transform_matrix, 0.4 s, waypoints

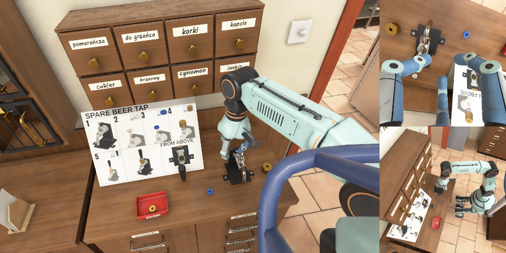R 462 97 192, 0 1 -100, 41 91 1, 42, tips 0 -29 147, 25 15 147, -26 14 146. Base. Camera 66 345 746, 69 -20 -69, -33 -94 -6
matrix: -0.914 0.405 0.003 0.462 0.405 0.914 0.014 0.097 0.003 0.014 -1.000 0.192; gripper: 0.042; thumb: 0.000 -0.029 0.147; index: 0.025 0.015 0.147; middle: -0.026 0.014 0.146
base: 0.000 0.000 0.000

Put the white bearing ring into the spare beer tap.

matrix: -0.957 0.289 0.002 0.507 0.289 0.957 0.003 -0.057 -0.001 0.004 -1.000 0.154; thumb: 0.000 -0.030 0.146; middle: -0.026 0.015 0.147
